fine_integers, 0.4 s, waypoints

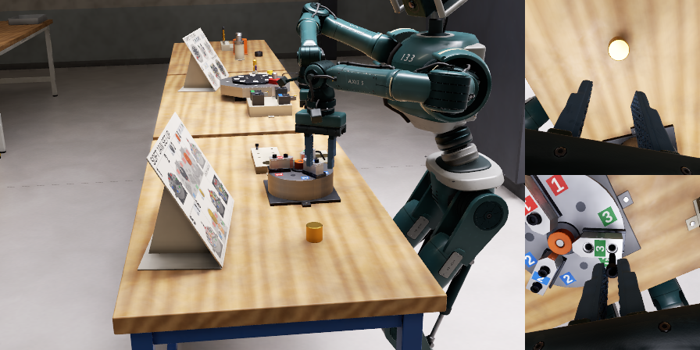R 362 -85 177, 0 0 -100, -26 -97 0, 12. L 400 308 197, 1 1 -100, 87 -50 0, 42. Base. Camera 672 1836 692, -8 -94 -32, -100 9 -2
36207,-8537,17659,31103,-4060,13,1201,40032,30835,19658,-27185,-15672,-165,4192,0,0,0

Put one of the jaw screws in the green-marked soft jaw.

36235,-8535,16529,31153,-4064,5,0,40040,30770,19691,-27185,-15672,-165,4192,-11,7,0
